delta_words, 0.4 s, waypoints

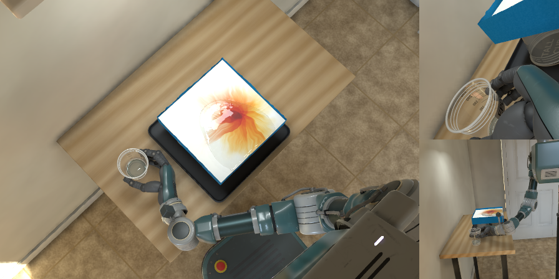R -180 1162 198, -88 26 40, 44 11 89, 64, tips 16 6 125, 21 85 126, 4 85 126, -13 83 121, -27 81 109. Base. Camera 1224, 1 97 23, 100 -1 0

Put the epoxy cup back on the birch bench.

R right 28 up 14 near 14 tipaway 0 open 26t499486500i500514500m500516500r500515500l499519495 B500500500
